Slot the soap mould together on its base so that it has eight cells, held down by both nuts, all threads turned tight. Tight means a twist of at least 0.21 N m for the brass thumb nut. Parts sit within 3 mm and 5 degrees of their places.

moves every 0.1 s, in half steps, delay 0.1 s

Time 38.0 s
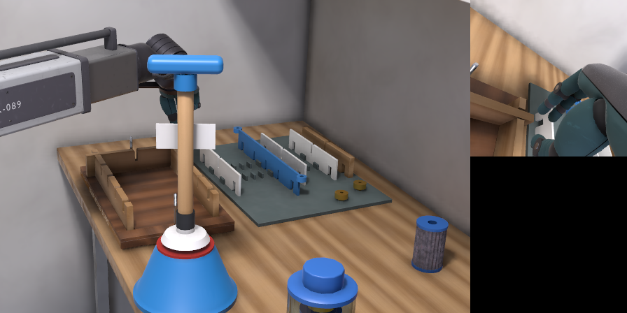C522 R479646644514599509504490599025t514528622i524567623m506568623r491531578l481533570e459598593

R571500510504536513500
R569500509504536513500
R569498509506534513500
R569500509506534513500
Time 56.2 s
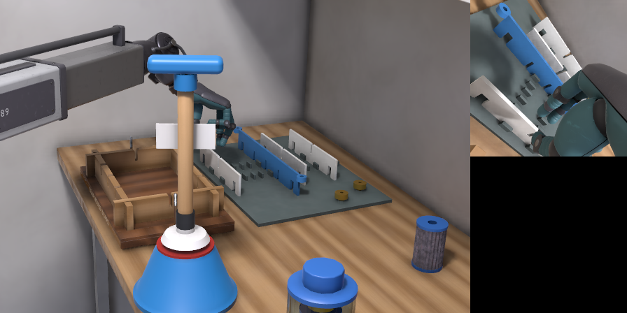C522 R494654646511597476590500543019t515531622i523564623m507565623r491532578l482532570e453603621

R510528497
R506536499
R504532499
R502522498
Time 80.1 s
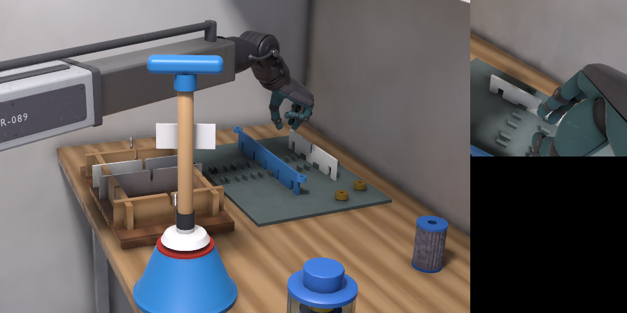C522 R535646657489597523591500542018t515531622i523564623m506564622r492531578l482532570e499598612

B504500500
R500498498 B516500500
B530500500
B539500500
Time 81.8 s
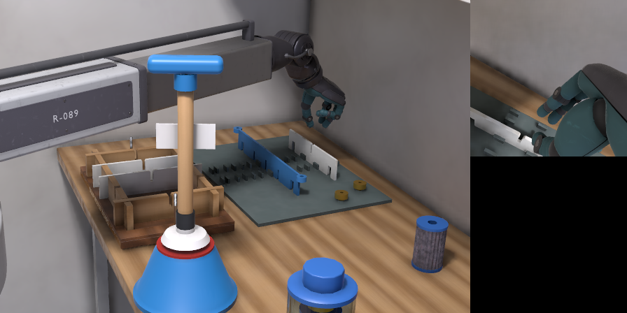C522 R552647663489597523591500542018t515531622i523564623m506564622r492531578l482532570e516598618

R503548496
R502552498
R502550500
R500542498
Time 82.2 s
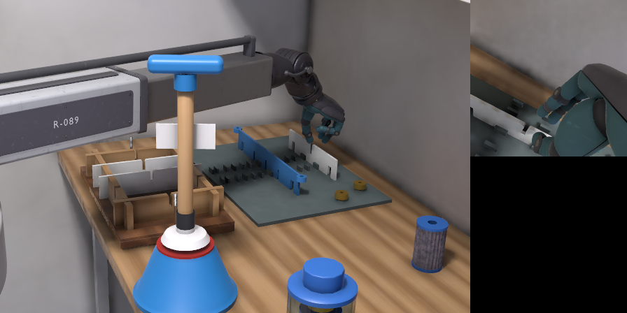C522 R552657663489597523591500542018t515531622i523564623m506564622r492531578l482532570e516606618

R500530498
R500516498
hold
hold
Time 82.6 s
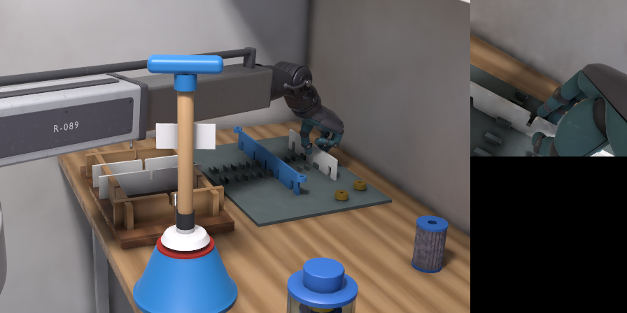C522 R552663662489597523591500542018t515531622i523564623m506564622r492531578l482532570e516612618

Rt500503500i500495499m500498500
Rt500505501i500494499m500496501
Rt500505500
Rt500505500m500496500
Rt500505500i500496499m500494500
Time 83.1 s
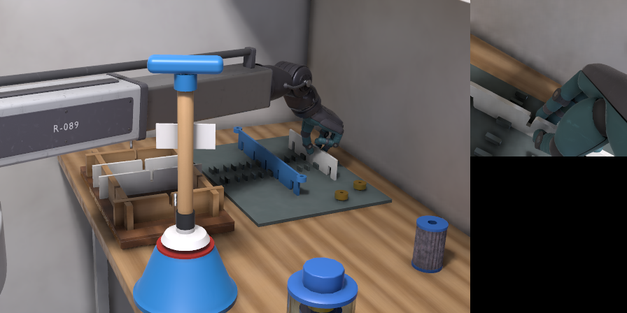C522 R552663662489597523591500542009t515535622i524558622m506560623r492531578l482532570e516612618

Ri500496499
Rt500505500i500496499m500495500
Rt500501499i500501500m500498499
Rt501507497i499498499m500497498r500500498
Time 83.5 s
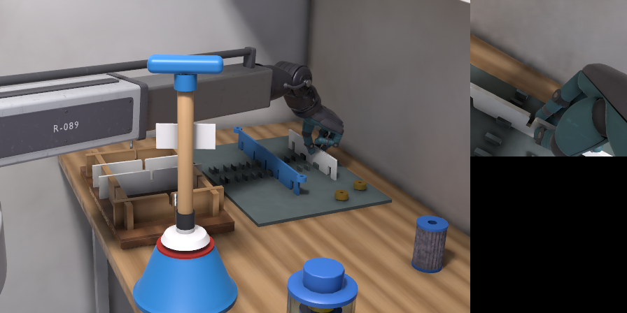C522 R552663662489597523591500542002t515538623i524555621m506556624r492531578l482532570e516612618

Rt502512495i499495499m500494497r500499496l501500497
Rt502516493i499493498m500492496l501499496
Rr500499496l502499496
R502490498i498493498r500499496l502499496
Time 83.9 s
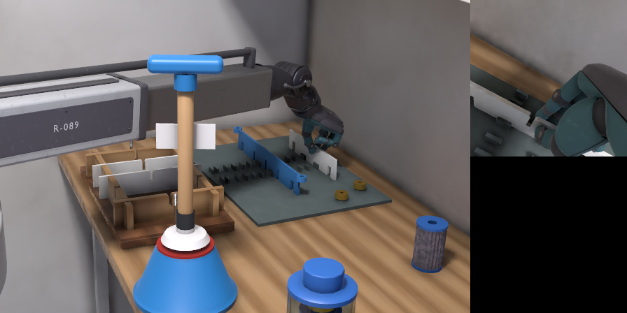C522 R552663662489597523591500542000t515540622i524555621m507555623r492530575l483531567e516612618

R502470498r500499496l501500496
R500444498500502500500r500499496l501499496
R499418496500506500500r500499496l501499496
R484410488500514500500r500499496l500500496
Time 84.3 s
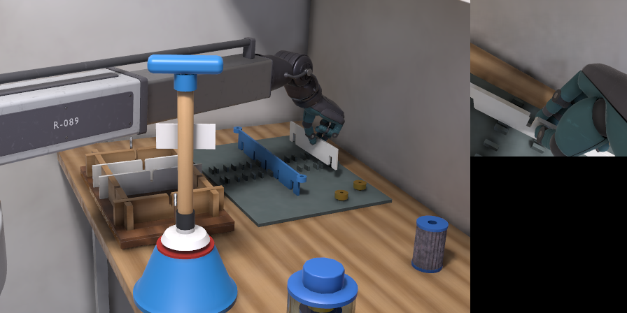C522 R552655662489597523591500541000t515540622i523555621m507555623r492529571l484530562e516607618

R461422473500526500500
R445444462502536500500r500499496
R437466457502540500500r500500496l500501498
R435484457500540500500
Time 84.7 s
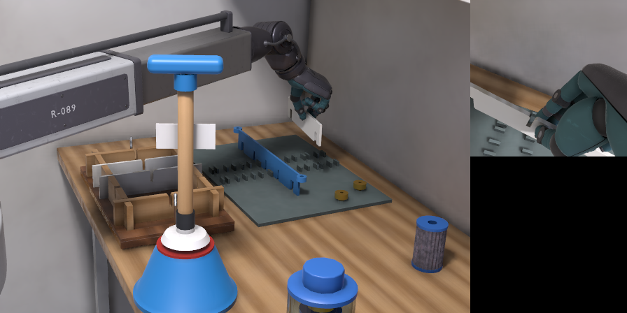C522 R544640657494596526597500523000t515540622i523555621m507555623r492528567l483531558e506594616

R437492457498538500500
R441498458500538500500t502514494i499494498r500500497
R443500460500538500500
R443500462500540500500
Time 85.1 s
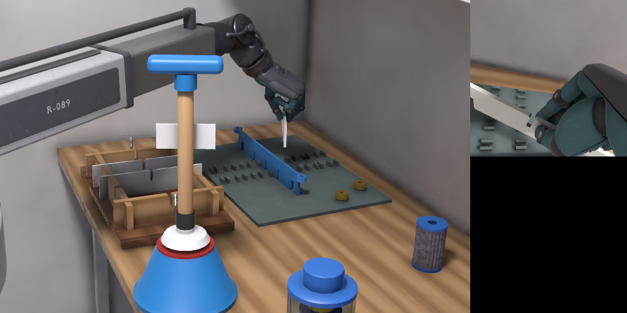C522 R531639649501596527600500495000t515540622i523555621m507555623r492529565l483531556e489592613

R444500464498540500500
R446502464498540502500
R446502464500538502500
R446502464500538502500
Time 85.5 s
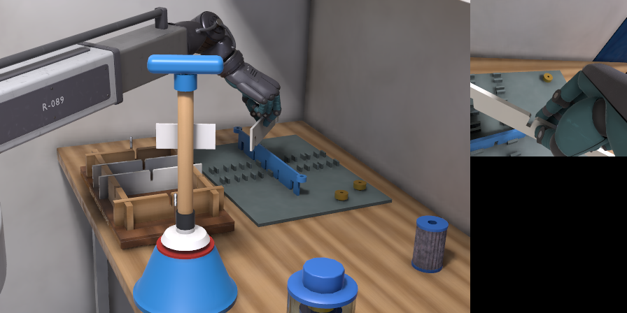C522 R519639641509596525595500468000t515540622i523555621m507555623r492528564l483531556e475592613

R447500462500540500500
R446500464500540500500
R444502464498538502500
R444502464498538502500
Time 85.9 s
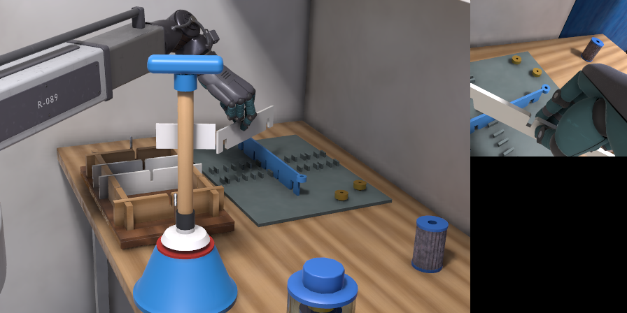C522 R508638634516596522582500443000t515540622i523555621m507555623r492528564l483531556e464592613

R443502462500540502500
R439502459500540502500
R437502457500540502500
R435502457500538502500
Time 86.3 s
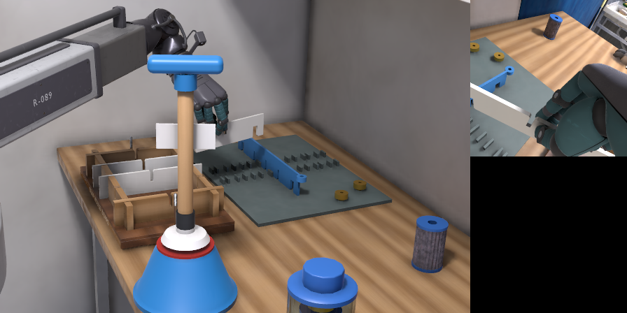C522 R494639625521596516560500420000t515540622i523555621m507555623r492528564l483531556e453592613

R432502454498536502500
R437502459498532502500
R448502467500524502500
R467502477500514502500
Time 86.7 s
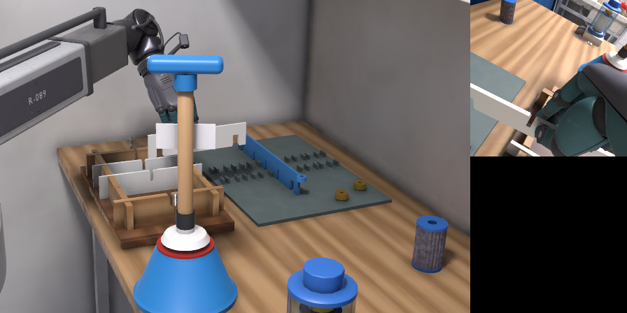C522 R482639617524596511543500410000t515540622i523555621m507555623r492528564l483531556e446592612

R485502488
hold
R502500498500502502500
hold
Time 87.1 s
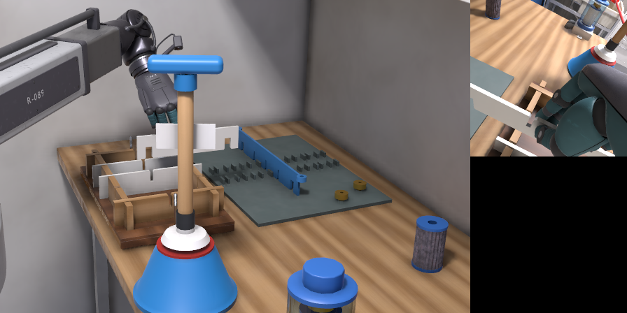C522 R479639615524596510539500408000t515540622i523555621m507555623r492528564l483531556e443592610

hold
B496497500
B486491500
B473482500
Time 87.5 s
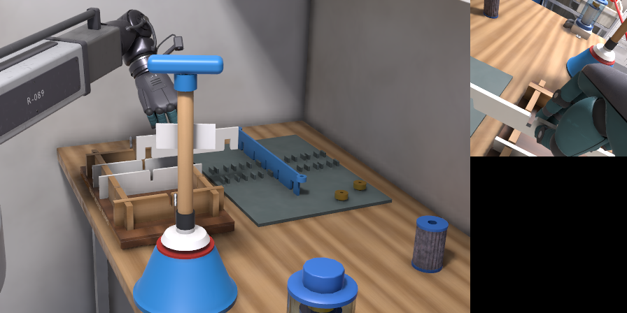C522 R478639614524597510538500408000t515540622i523555621m507555623r492528564l483531556e443592610

B463475500
R499496496 B461473500
B468478500
B480487500
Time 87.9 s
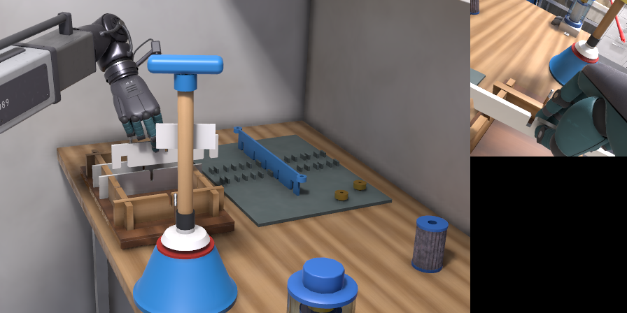C522 R467638599524597510538500408000t515540622i523555621m507555623r492528564l483531556e434592597

R505504505
hold
hold
hold
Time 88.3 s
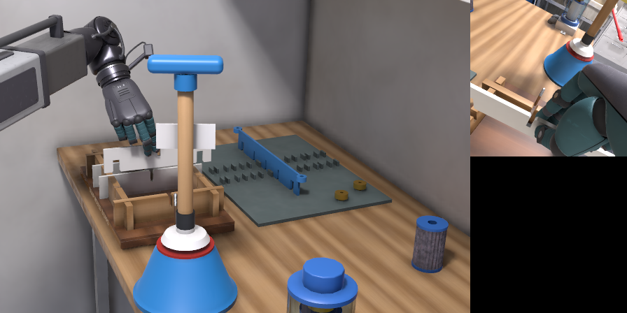C522 R466639598524597510538500408000t515540622i523555621m507555623r492528564l483531556e430592593

hold
hold
hold
R504510499
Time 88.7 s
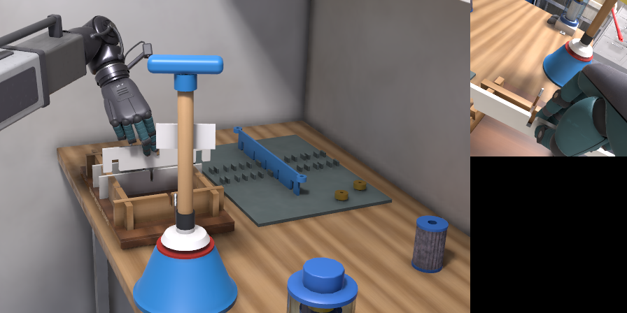C522 R465639597524597510538500408000t515540622i523555621m507555623r492528564l483531556e430592592

R505522497502500498500
R505534497
R504542499502500498500
R504548499
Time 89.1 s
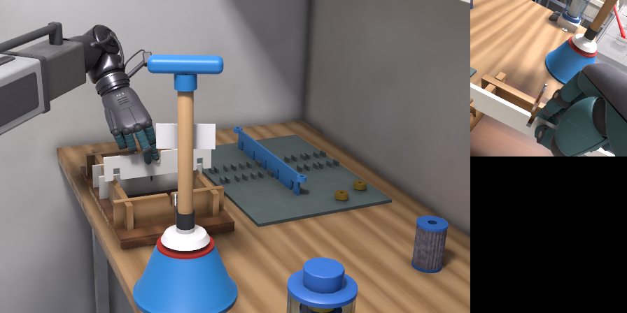C522 R466644597525596511538501408000t515540622i523555621m507555623r492528564l483531556e430596592

R504548499
R502540498
R502528500
R502516500
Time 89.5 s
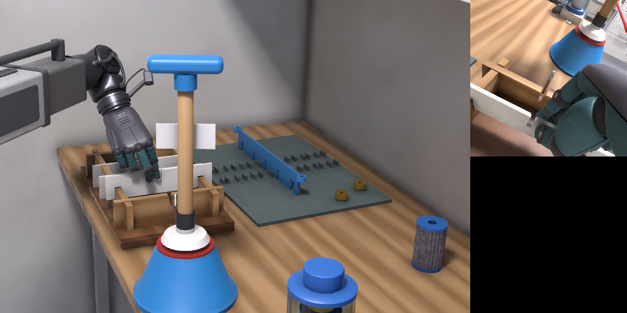C522 R466654597525596511538501408000t515540622i523555621m507555623r492528564l483531556e430605592

R502504498
hold
hold
hold
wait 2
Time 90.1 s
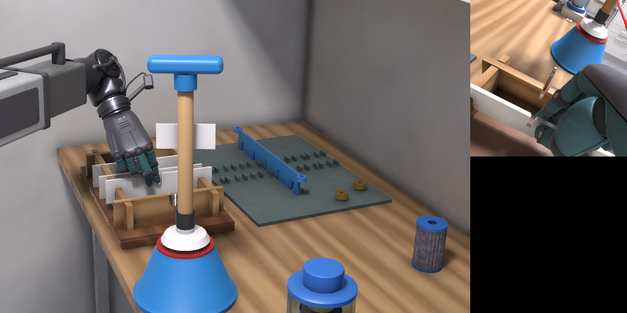C522 R466655597525596511538501408000t515540622i523555621m507555623r492528564l483531556e430605592

hold
Ri499495498m499492496
Rt501513495
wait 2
R504504501
R504510501
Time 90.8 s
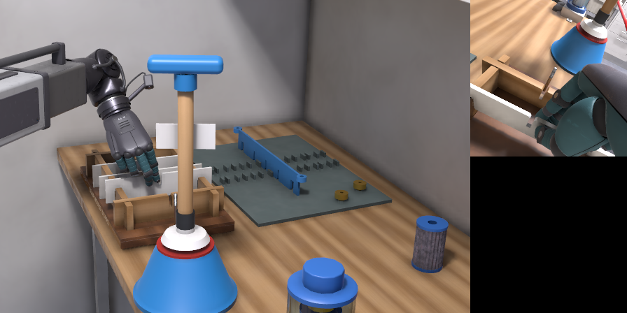C522 R466655597525596511538501408000t515539622i523555621m507555622r492528564l483531556e430605592

R504516499
R502520498
R502518498
R502512500t501510496i500496499m499494498
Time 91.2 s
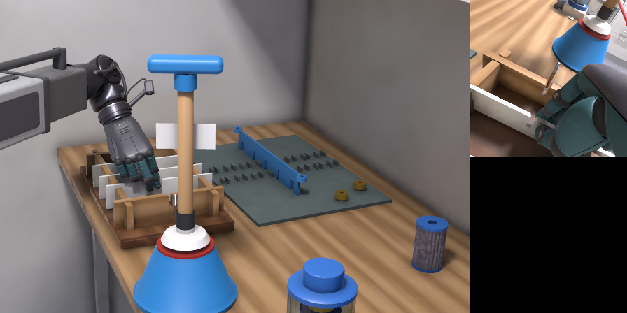C522 R466658597525596511538501408000t515539622i523555621m507555622r492528564l483531556e430608592

R502506500t500504499i500499500m500498499r500500499
Rt500499500i500501500m500501500r500500501
Rr499500500
Rt500499500i499501500m500501500r500500499
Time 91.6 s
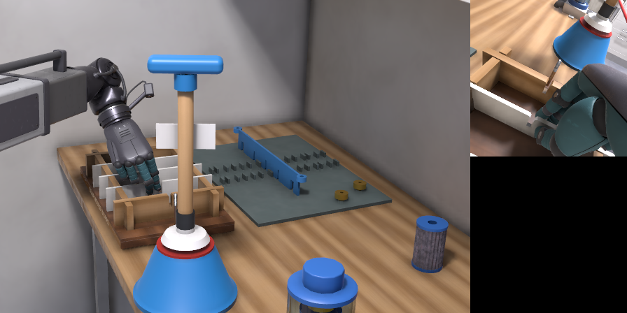C522 R466659597525596511538501408003t515538622i524556621m507556623r492528565l483531556e430609592

Rt500499500m500501500r500500499
Rt500497500i500503501m500503500r501500500
Rt500495500i500507502m500506500r500500503l500500502
Ri501506501m500505500r499501506l500499506
Ri500503501l499500507
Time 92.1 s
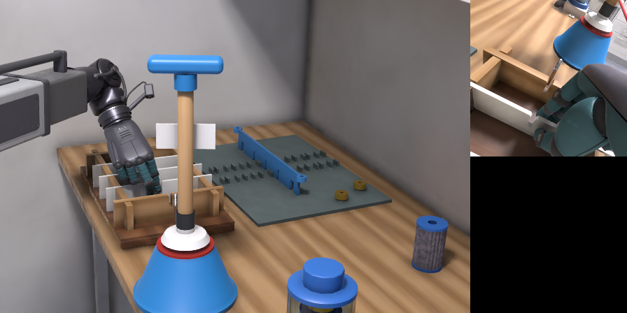C522 R466659597525596511538501408009t515535622i523559622m507559623r493528565l483531556e430609592

Rr499503507l499501510
Rr500502505
R502496498r500502504l500501504
R502480498r500501503l500501502
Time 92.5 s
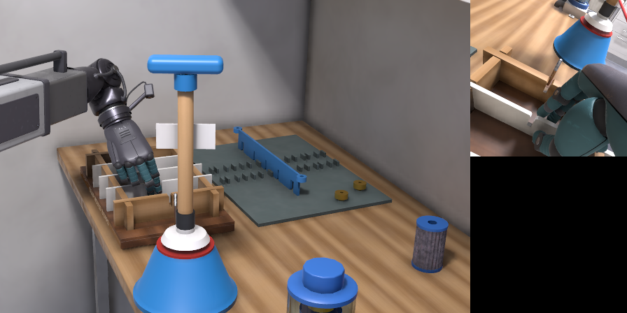C522 R466659597525596511538501408015t515533622i523562623m507562623r491531574l482532566e430609592

R506460501502496500500r500500502l500501502
R520444519500486500500
R537442537500474500500r500500501l500500503
R551458553500464500500l500500501
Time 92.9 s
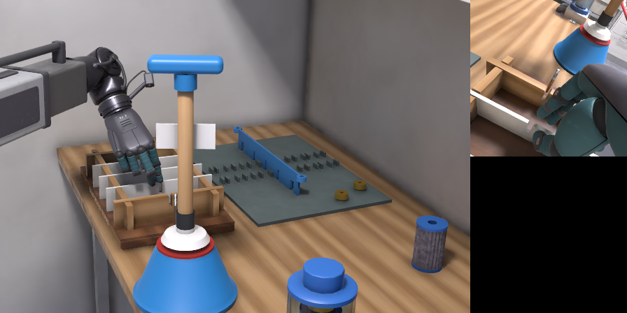C522 R468650600524596513544501410015t515533622i523562623m507563623r491531577l482533569e432601593

R555478558500460500500t500499500i501501500m499501500l500500501
R554492560498460500500t500498500i501502500m499502500l501500501
R555496558500458498500
R551498555500458498500i500501500m500501500
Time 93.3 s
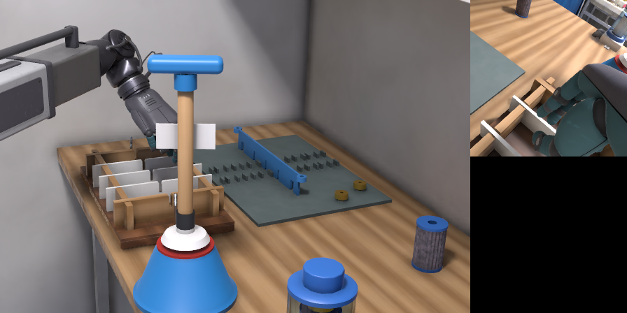C522 R477646610520596518564501423016t514532622i524563623m506563623r491532578l482532570e437598597

R550500551500458500500
R548500551500460500500
R548500549502460500500
R546500549502458500500
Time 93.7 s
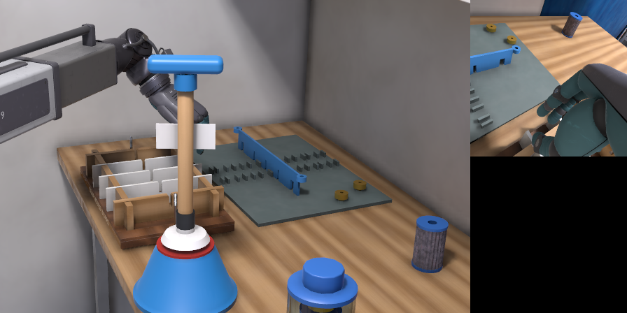C522 R488646623513596523585501448018t514531622i524564623m506564623r491532578l482532570e446598600

R546502549500458500500
R546500549500458498500
R546500551500458498500
R546500551500460500500
